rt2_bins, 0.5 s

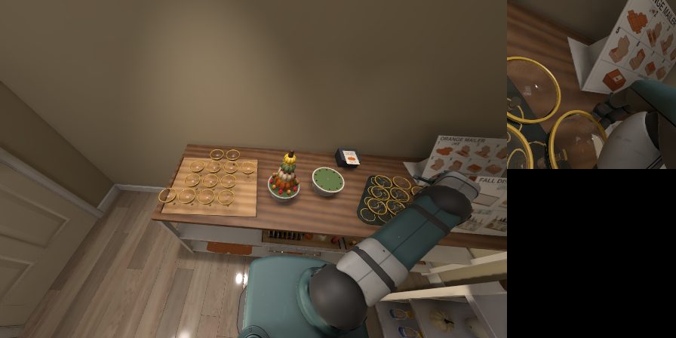R 539 -608 133, -7 -6 -100, 70 -72 -1, 76, tips 15 3 125, 21 94 126, 4 92 125. Base. Camera 16 180 858, 63 6 -77, 10 -100 0

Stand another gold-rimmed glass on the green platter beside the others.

0 128 129 112 128 128 128 94 128 128 128 128 128 128 128 128 128 128 128 128
